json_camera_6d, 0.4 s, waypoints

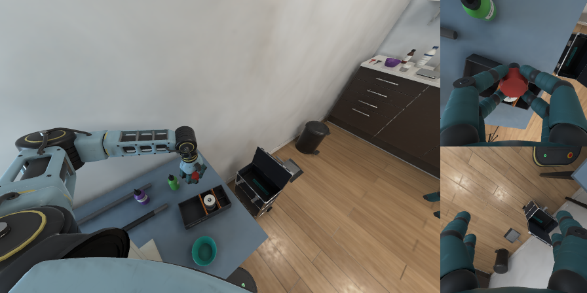R 509 135 286, 0 67 74, -95 -23 21, 112, tips 19 -66 131, 19 66 131, -19 66 131, -19 -66 131. L -109 126 627, 0 66 75, 67 -56 49, 13, tips 19 15 129, 19 -14 130, -19 -15 130, -19 15 130. Base. Head 18 48. Camera 1498, 0 -67 -74
{"right": {"position": [0.509, 0.135, 0.286], "rotation": [-0.308, 0.707, -0.637, -0.952, -0.229, 0.206], "gripper": 0.112, "thumb": [0.019, -0.066, 0.131], "index": [0.019, 0.066, 0.131], "middle": [-0.019, 0.066, 0.131], "ring": [-0.019, -0.066, 0.131]}, "left": {"position": [-0.109, 0.126, 0.627], "rotation": [-0.743, -0.501, 0.444, 0.670, -0.556, 0.492], "gripper": 0.013, "thumb": [0.019, 0.015, 0.129], "index": [0.019, -0.014, 0.130], "middle": [-0.019, -0.015, 0.130], "ring": [-0.019, 0.015, 0.130]}, "base": [0.000, 0.000, 0.000], "head": [0.312, 0.839]}

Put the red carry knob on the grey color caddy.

{"right": {"position": [0.509, 0.135, 0.285], "rotation": [-0.308, 0.707, -0.636, -0.952, -0.229, 0.205], "gripper": 0.112, "thumb": [0.019, -0.066, 0.131], "index": [0.019, 0.066, 0.131], "middle": [-0.019, 0.066, 0.131], "ring": [-0.019, -0.066, 0.131]}, "left": {"position": [-0.056, 0.171, 0.584], "rotation": [-0.988, -0.115, 0.105, 0.156, -0.735, 0.660], "gripper": 0.000, "thumb": [0.018, 0.003, 0.124], "index": [0.019, 0.007, 0.120], "middle": [-0.019, 0.006, 0.120], "ring": [-0.019, -0.006, 0.120]}, "base": [0.000, 0.000, 0.000], "head": [0.311, 0.839]}
